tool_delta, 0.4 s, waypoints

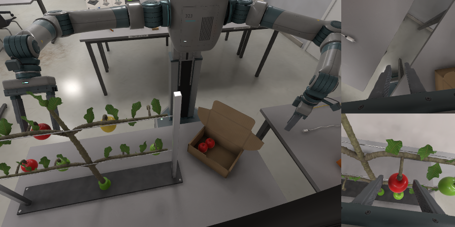R -413 475 346, 13 75 -65, -98 1 -19, 80. L 584 689 539, 0 100 0, -64 0 -77, 36. Camera 887, 1 75 66, 100 -1 0

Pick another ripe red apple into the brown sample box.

R499500514500500500500 L500499500
